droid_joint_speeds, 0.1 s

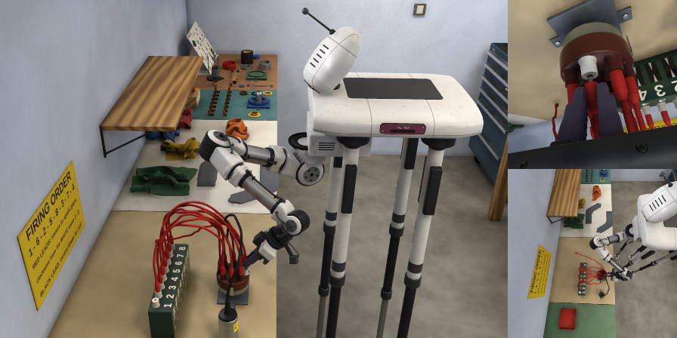R joints -19 115 -100 131 87 -105 157, 427 333 140, 65 -11 -76, 17 99 0, 12. Torso joints 667. Base. Camera 344 1630 1202, 4 -87 -49, -100 -5 0

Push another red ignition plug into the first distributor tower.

[0.00, -0.06, -0.05, -0.01, -0.05, 0.04, 0.00, 1.00, 0.000, 0.000, 0.000, 0.00]
